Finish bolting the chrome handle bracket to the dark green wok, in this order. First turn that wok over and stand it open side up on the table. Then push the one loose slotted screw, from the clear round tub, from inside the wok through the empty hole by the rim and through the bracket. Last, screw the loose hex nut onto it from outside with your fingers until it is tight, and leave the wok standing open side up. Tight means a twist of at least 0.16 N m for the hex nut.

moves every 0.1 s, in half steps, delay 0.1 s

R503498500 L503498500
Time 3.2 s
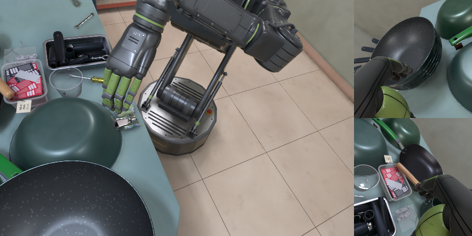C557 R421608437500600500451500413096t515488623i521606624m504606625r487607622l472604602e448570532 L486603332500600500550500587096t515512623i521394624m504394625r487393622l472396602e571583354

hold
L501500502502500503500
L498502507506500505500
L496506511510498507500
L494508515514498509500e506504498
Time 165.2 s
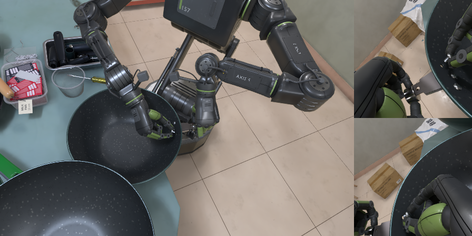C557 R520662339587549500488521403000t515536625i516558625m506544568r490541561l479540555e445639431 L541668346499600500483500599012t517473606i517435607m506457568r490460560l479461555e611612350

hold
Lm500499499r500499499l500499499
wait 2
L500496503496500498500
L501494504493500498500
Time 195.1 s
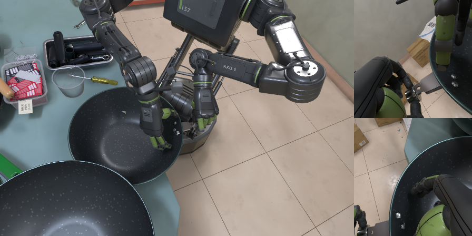C557 R521658338559577523479543412083t515499624i523596625m506598625r490540566l479539559e457619415 L542667347504596473484528595012t517472607i518435608m506455564r490457556l478458551e596600348

Rt500507500i500494500m500495500
Rt500507500i500494500m500495500
Rt500506500i501494500m501495500
Rt500506500i501494500m501495500
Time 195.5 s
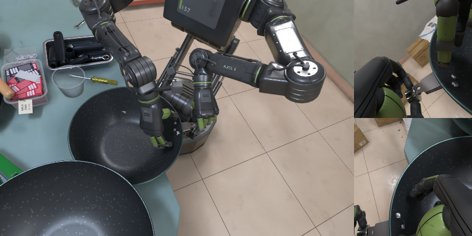C557 R521658338559577523479543412067t515508624i523588625m506592625r490540566l479539559e457619415 L542667347504596473484528595012t517472607i518435608m506455564r490457556l478458551e596600348

Rt500505500i500494500m500495500
Rt500504500i500494500m500495500
Rt500504500i500495500m500495500
Rt500503500i500495500m500495500
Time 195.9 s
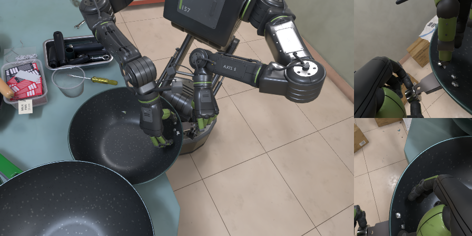C557 R521658338559577523479543412054t515514624i524580625m506585625r490540566l479539559e457619415 L542667347504596473484528595012t517472607i518435608m506455564r490457556l478458551e596600348

Rt500504500i500495500m500495500
Ri500495500m500495500
Rt500503500i500495500m500495500
Rt500503500i500495500m500495500
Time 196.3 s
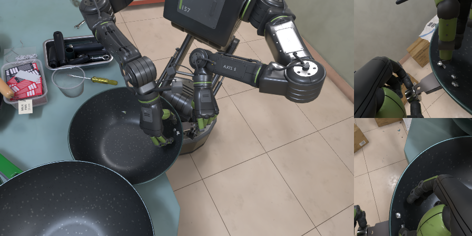C557 R521658338559577523479543412044t515518624i524574625m506579625r490540566l479539559e457619415 L542667347504596473484528595012t517472607i518435608m506455564r490457556l478458551e596600348

Rt500503500i500496500m500495500
Rt500503500i500496500m500495500
Rt500503500i500496500m500495500
Rt500503500i500496500m500495500
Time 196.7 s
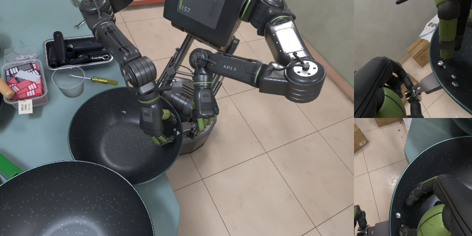C557 R521658338559577523479543412035t515521624i524569625m506573625r490540566l479539559e457619415 L542667347504596473484528595012t517472607i518435608m506455564r490457556l478458551e596600348

Rt500500501i500496500m500495500
Rt500498500i500496500m500495500
Ri500496500m500495500
Ri500495500m500495500
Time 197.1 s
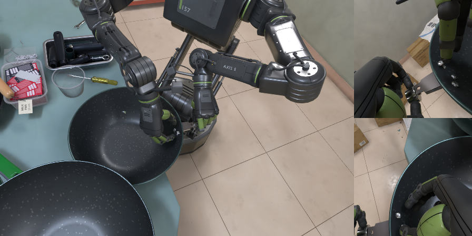C557 R521658338559577523479543412029t515521624i524564625m506566625r490540566l479539559e457619415 L542667347504596473484528595012t517472607i518435608m506455564r490457556l478458551e596600348

Ri500495500m500495500
Ri500495500m500495500
Ri500495500m500495500
Ri500495500m500495500
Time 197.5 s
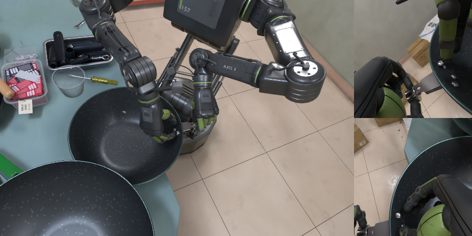C557 R521658338559577523479543412023t515521624i524558625m506560625r490540566l479539559e457619415 L542667347504596473484528595012t517472607i518435608m506455564r490457556l478458551e596600348

Ri500495500m500495500
Ri500495500m500495500
Rm500495500
Rt501508500i499497499m500497499
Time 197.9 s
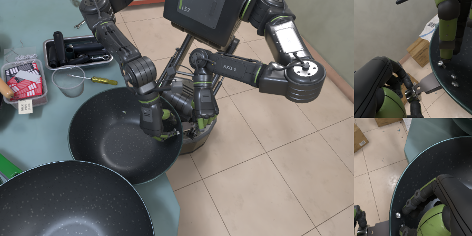C557 R521658338559577523479543412017t515521624i524552626m506554625r490540566l479539559e457619415 L542667347504596473484528595012t517472607i518435608m506455564r490457556l478458551e596600348

Rt500503501i500499500m500499500
Rt500507500m500499500
Rt500507500
Rt500508500
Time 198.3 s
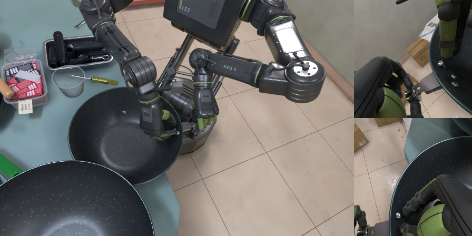C557 R521658338559577523479543412009t515527624i524550626m506551625r490540566l479539559e457619415 L542667347504596473484528595012t517472607i518435608m506455564r490457556l478458551e596600348

Rt500507500
Rt500506500
Rt500506500
Rt500506500
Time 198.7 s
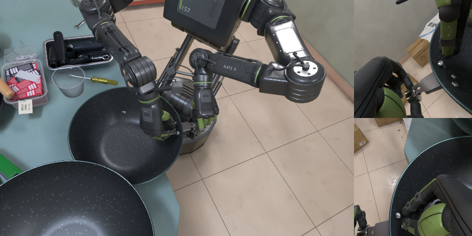C557 R521658338559577523479543412000t515535624i524550626m506551625r490540566l479539559e457619415 L542667347504596473484528595012t517472607i518435608m506455564r490457556l478458551e596600348

Rt500506500
Rt500505499i499498499m500499499
Rt502520492i497491496m499491495r500500499l500500499
Rt504530484i495485492m498485491r500500497l501500497
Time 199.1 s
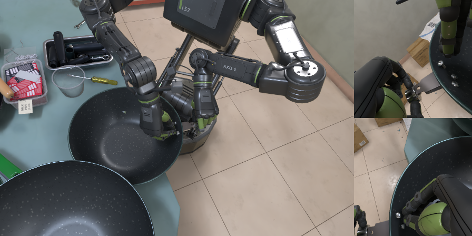C557 R521658338559577523479543412000t515541624i524550625m506551625r490540566l479539559e457619415 L542667347504596473484528595012t517472607i518435608m506455564r490457556l478458551e596600348

Rt503522490i497489495m499489495
Rt501512495i498494497m499494497r500500497l501501497
Rt500502499i498500500m498499500r500500497l501500498
Rt500499499i499500500m498501500r500500497l500500498
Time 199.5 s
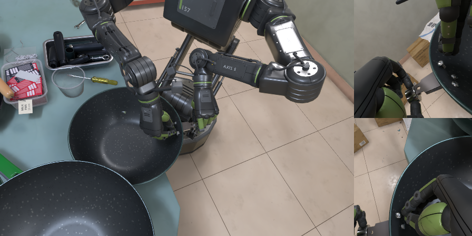C557 R521658338559577523479543412000t516544623i525549625m507549624r490540562l479540556e457619415 L542667347504596473484528595012t517472607i518435608m506455564r490457556l478458551e596600348

Ri499500500r500500497l500500498
Rt500501499r500501499l500501499
Rr499502500l500501500
hold
Rl500500501
Ri500498500
Rt501502500m500499500
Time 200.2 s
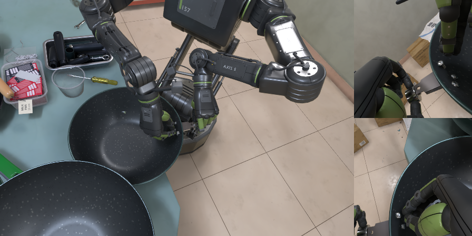C557 R521658338559577523479543412000t515542623i524550625m506550624r490542560l479541554e457619415 L542667347504596473484528595012t517472607i518435608m506455564r490457556l478458551e596600348

hold
Ri499498499
hold
Rr500500501
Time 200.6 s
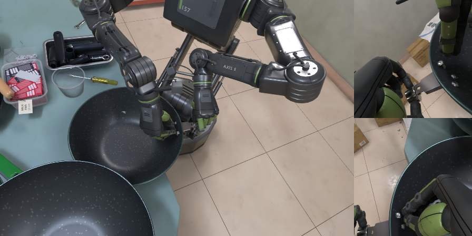C557 R521658338559577523479543412000t516541623i524550626m506549625r490542560l478541555e457619415 L542667347504596473484528595012t517472607i518435608m506455564r490457556l478458551e596600348

hold
hold
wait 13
R494504509493502490500
R489510516488502481500
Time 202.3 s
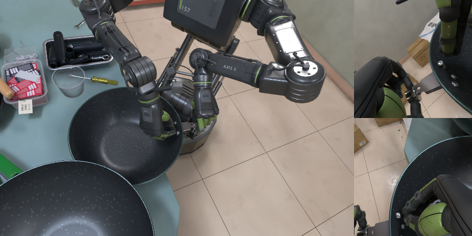C557 R521658338560577523479542412000t516541623i524550625m506549625r490541561l478540555e457619415 L542667347504596473484527595012t517472607i518435608m506455564r490457556l478458551e596600348

R490516513484498475500e465544537
R495520506481494472500e475548534
R500520503484492472500
R504516502489494476500
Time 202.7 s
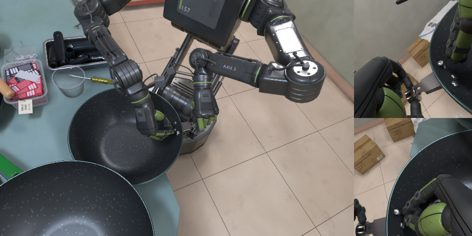C557 R519662340573566515488534407000t516541623i524550625m506549625r490541561l478540555e450628422 L542667347504596473484528595012t517472607i518435608m506455564r490457556l478458551e596600348

R507512502492496483500
R507506502
R504502502498500497500
hold
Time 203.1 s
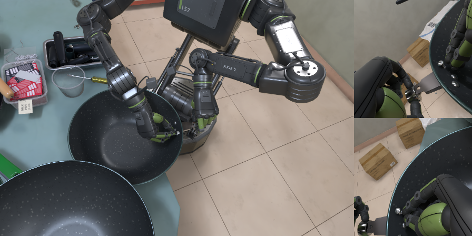C557 R521664340579559514494531405000t516541623i524550625m506549625r490541561l478540555e450635425 L542667347504596473484528595012t517472607i518435608m506455564r490457556l478458551e596600348

hold
R500496503
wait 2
R502498503
R504500502
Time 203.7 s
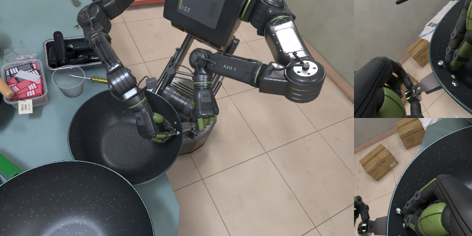C557 R521664340580559514494530405000t516541623i524550625m506549625r490541561l478540555e450636426 L542667347504596473484528595012t517472607i518435608m506455564r490457556l478458551e596600348

R504500502 Lt498499499i501507496
R504500502
hold
hold
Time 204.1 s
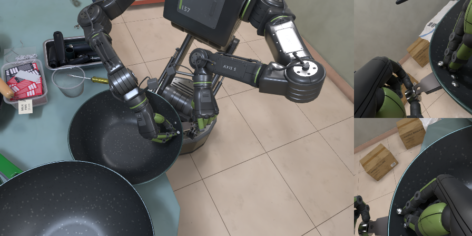C557 R522665340580559514494530405000t516541623i524550625m506549625r490541561l478540555e450636425 L542667347504596473484528595013t517473607i517436608m506455564r490457556l478458551e596600348

hold
hold
R498496504
R496496505
R498496507
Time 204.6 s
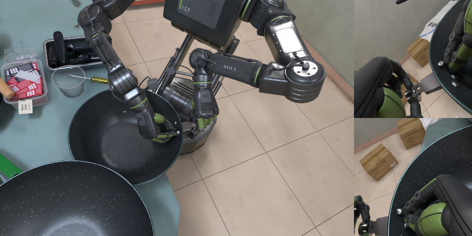C557 R522665340580559514494530405000t516541623i524550625m506549625r490541561l478540555e450636425 L542667347504596473484527595013t517473607i517436608m506455564r490457556l478458551e596600348

R502498506
hold
R504500502i499495499m501498500
R505500504
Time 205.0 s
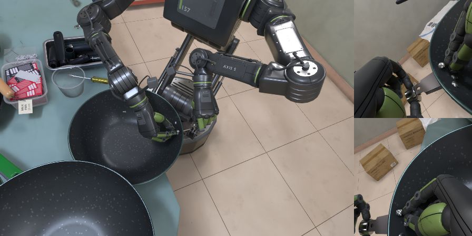C557 R522665340580559514494530405000t516541623i524550625m506549625r490541561l478540555e450636426 L542667347504596473484527595013t517473607i517436608m506455564r490457556l478458551e596600348

hold
Rt500503499
Lt500497499
Lt500496498i502508496
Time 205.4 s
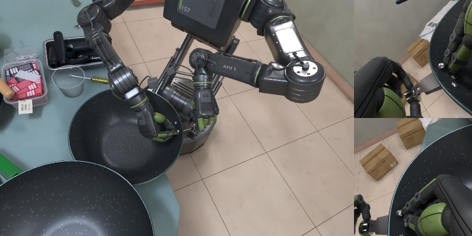C557 R522665340580559514494530405000t516541624i525549625m507549625r490541561l478540555e450636426 L542667347504596473484528595013t516473607i518436608m506455564r490457556l478458551e596600348

R502498503501500502500 Lt500494498i502509495m500500499
R501498504507508502500 Lt500493498i502510495
R501496504514518505500 Lt500492497i502511494
R500494507518524507500
R500494507520526507500
